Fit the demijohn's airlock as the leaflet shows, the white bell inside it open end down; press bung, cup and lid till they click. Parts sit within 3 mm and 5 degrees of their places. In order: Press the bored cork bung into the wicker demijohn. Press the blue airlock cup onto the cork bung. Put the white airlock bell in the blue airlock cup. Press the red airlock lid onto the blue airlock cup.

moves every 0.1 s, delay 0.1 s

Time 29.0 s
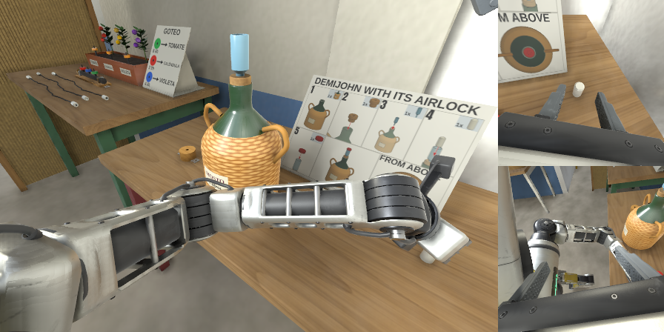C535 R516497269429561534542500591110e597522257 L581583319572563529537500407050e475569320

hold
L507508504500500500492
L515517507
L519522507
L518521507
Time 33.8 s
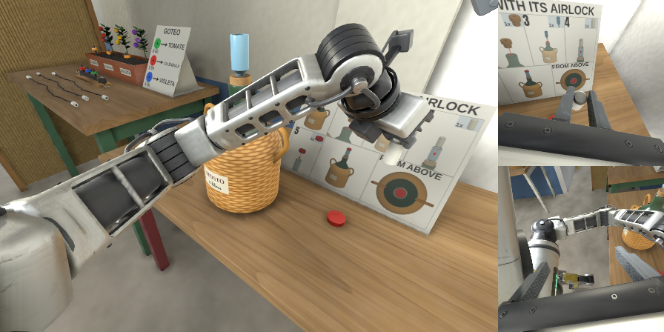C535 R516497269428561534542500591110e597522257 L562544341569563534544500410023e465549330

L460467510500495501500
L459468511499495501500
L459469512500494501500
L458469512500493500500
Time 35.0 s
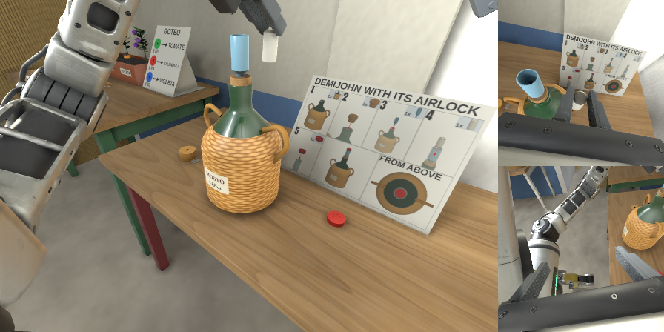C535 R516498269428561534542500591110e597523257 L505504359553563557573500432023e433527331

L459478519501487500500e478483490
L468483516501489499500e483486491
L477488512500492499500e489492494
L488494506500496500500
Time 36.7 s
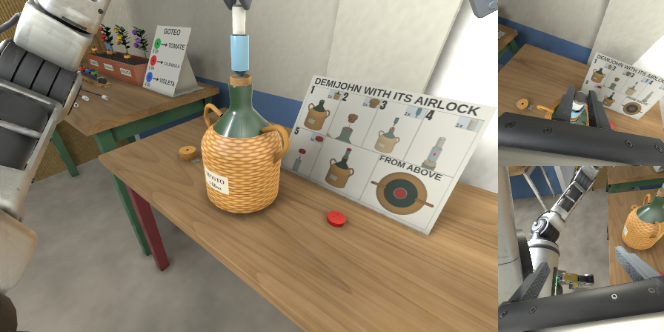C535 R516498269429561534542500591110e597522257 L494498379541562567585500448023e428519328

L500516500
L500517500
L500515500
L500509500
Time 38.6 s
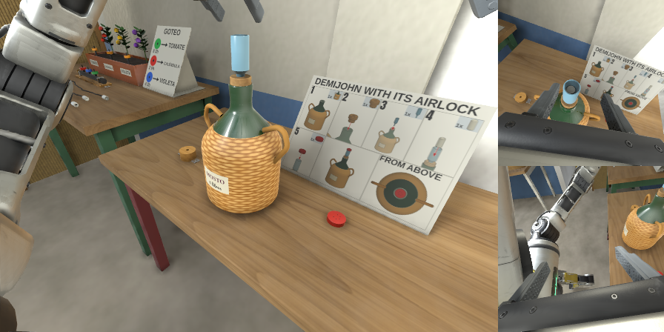C535 R516498269429561534542500591110e597522257 L495501368541562567586500448070e424522328

L530519463e511491502
L532527468499498500500e511493502
L531531471e513494502
L531535475e516497503
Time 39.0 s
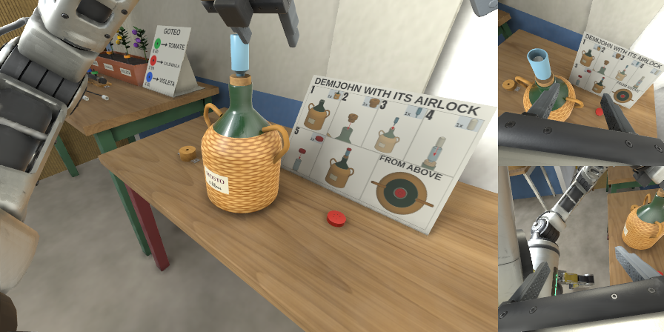C535 R516497269429561534542500591110e597522257 L508511352538563568588500452070e430518329

L530537478499500501500
L530540481
L529542483
L526544486499501500500
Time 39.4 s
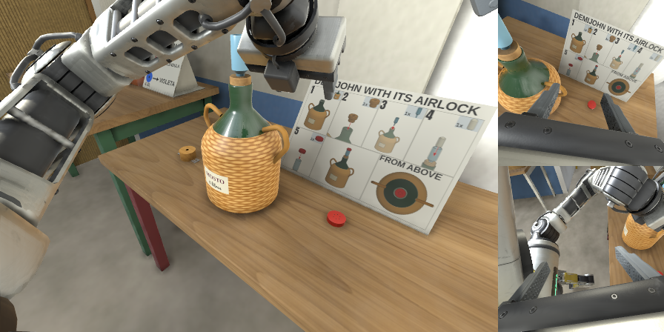C535 R516498269429561534542500591110e597522257 L521528343537564568588501452070e438520331

L525545489499502500500
L524547492500503500500
L522548494500504500500
L520549496500504500500
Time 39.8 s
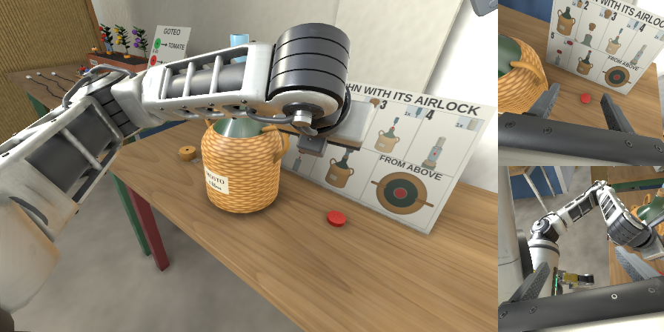C535 R516498269429561534542500591110e597522257 L532548338539564566586500449070e448529333

L518549498500504500500
L516550501500505500500e502522499
L514551504500506500500
L512550506500506499500
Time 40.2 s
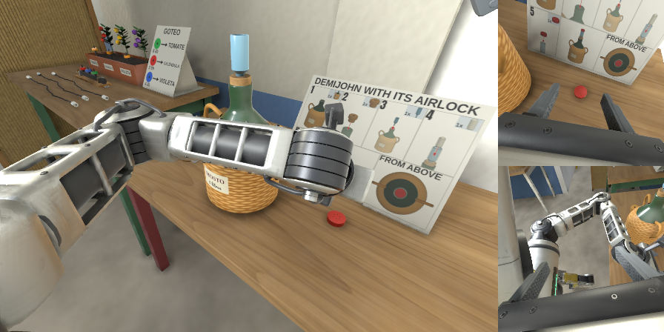C535 R516498269429561534542500591110e597522257 L540571338543564564583501443070e451540333

L510547507500506499500
L506537507500506500500
L503526505500504500500
L502513503500502500500
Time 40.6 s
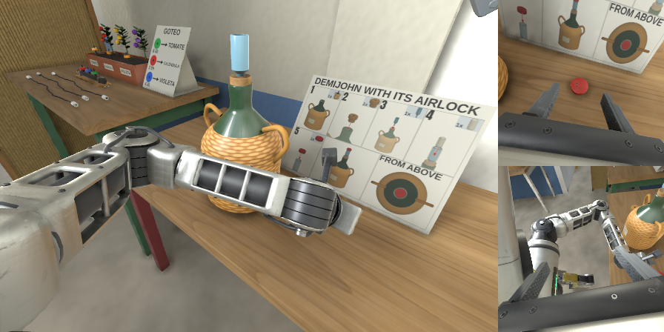C535 R516498269429561534542500591110e597522257 L544589341549564559577500437070e449550332

hold
L500500500
hold
L501501501500500500492
L506508506
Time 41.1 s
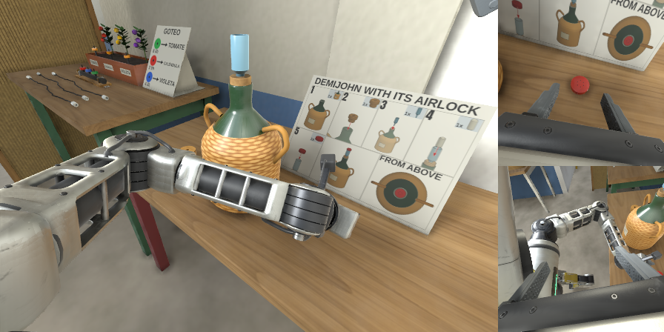C535 R516498269429561534542500591110e597522257 L544591341549564559577500436070e449552331

L511516512
L513521516e510507498
L513522516e510506498
L511518513e508506498
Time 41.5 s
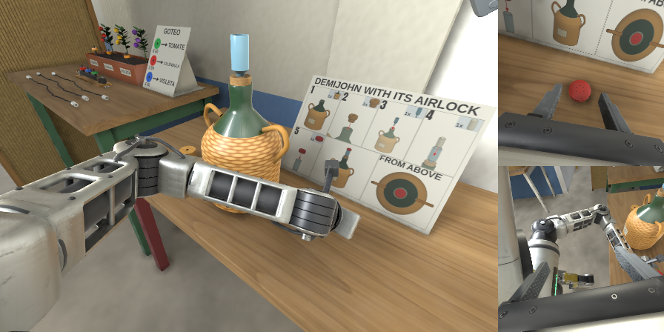C535 R516498269429561534542500591110e597522257 L549599347549564559577500436062e452554331

L507514509e506505498
L503507505
hold
hold
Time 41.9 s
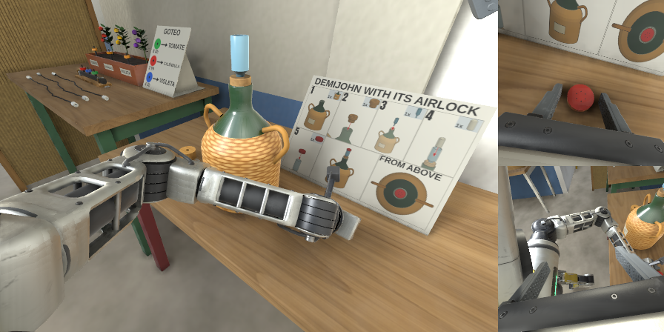C535 R516498269429561534542500591110e597523257 L552604350549564559577500436062e455556330

L500500500499500500460
L500500500499500500460
L500500500500500500460
L500500500500500500490
L500500500500500500490
L500500500500500500490
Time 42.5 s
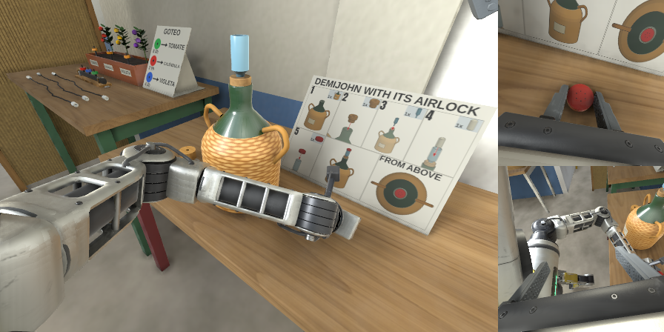C535 R516498269428561534542500591110e597523257 L552604350549565558577500436043e455556330

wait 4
L500487500
L500473500
L497461499500498500500
L495453498500496500500
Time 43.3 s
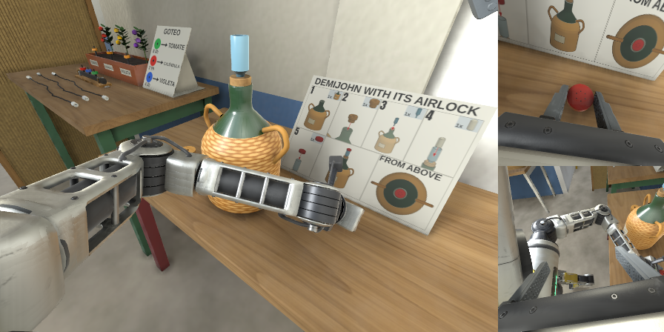C535 R516498269428561534542500591110e597523257 L552596350549565559577500436043e454553331

L492449496500495500500e501475505
L490450496500494500500e500472505
L486450496500492500500
L483451496500492500500
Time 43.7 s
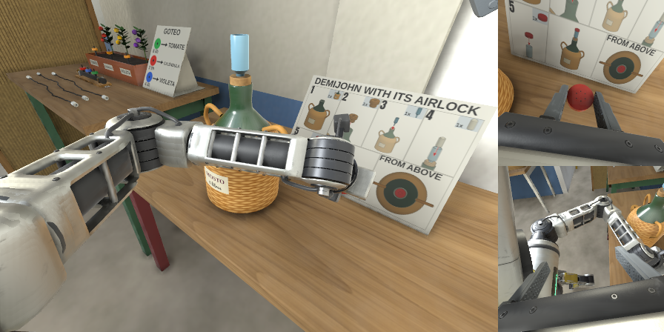C535 R516497270428561534542500591110e597522257 L548573348544564563582499443043e454543333

L480451497501492500500
L477453499501491500500
L474454500500491500500
L472455502500492501500
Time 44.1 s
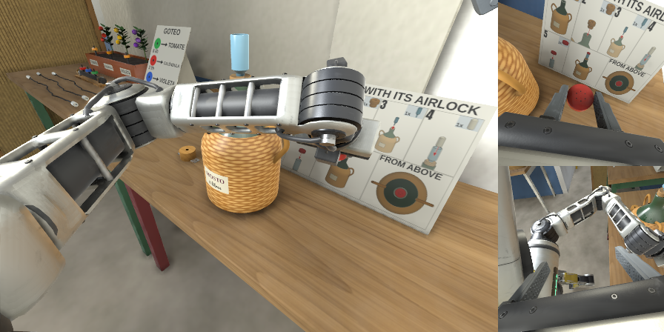C535 R516497269428561534542500591110e597522257 L538552347536564568589500453043e452532333

L470457504500493501500
L468458506500493500500
L466460509500494500500e477478495
L465462511500495500500e471473492
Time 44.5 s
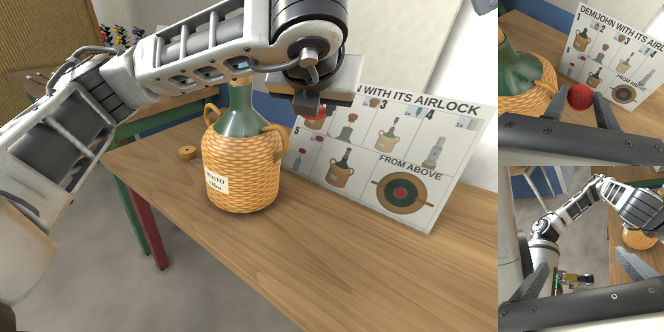C535 R516497269428561533542500591110e597522257 L524533349529564572593500463043e446523333

L464464513500497500500e469480491
L463466515500498500500e470489491
L463469518e471494491
L463470520500501500500
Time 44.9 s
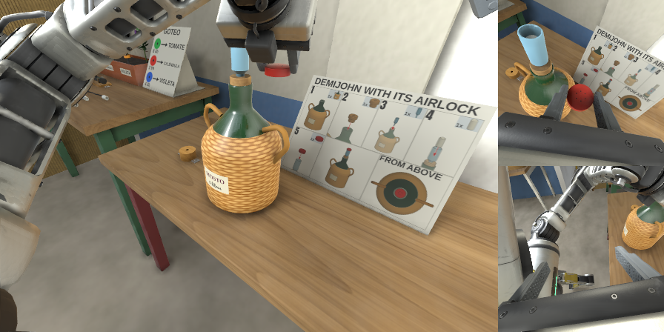C535 R516498270428561534542500591110e597523257 L508517355525564573594500467043e433515329

L464473522500503500500
L465476522500503500500
L472482519500503500500
L481488514500502500500
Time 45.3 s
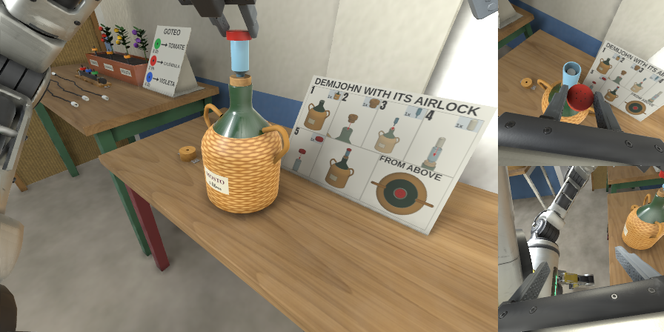C535 R516498269428561534542500591110e597523257 L492506365529564571593500463043e421515325

L491494507
L498498502
hold
hold
L505500511
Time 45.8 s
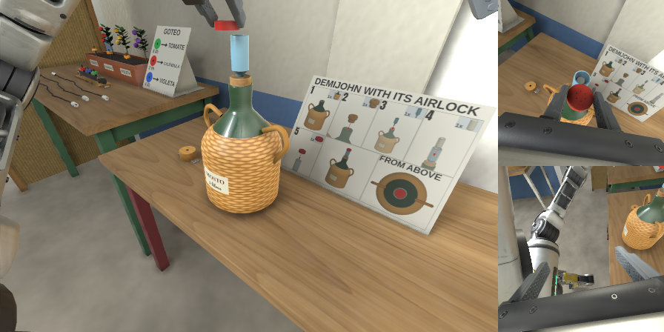C535 R516498269428561534542500591110e597523257 L489503367529564571593500462043e418515324

L509500521500501501500
L511501525
L510501522
L506504515
